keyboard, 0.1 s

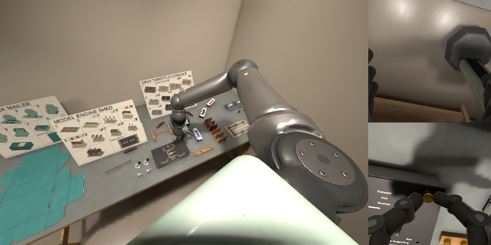R -23 681 450, 1 100 2, 76 -2 65, 11, tips 0 -17 145, 23 92 138, 0 11 147, -23 87 142. L -547 355 -135, 0 100 0, 82 0 57, 126, tips 0 76 145, 23 -74 147, 0 -74 147, -23 -74 147. Base. Head -34 49. Camera 739, 0 75 66, 100 0 0

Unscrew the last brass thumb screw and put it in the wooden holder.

R> r1 e12 middle 0 1 0
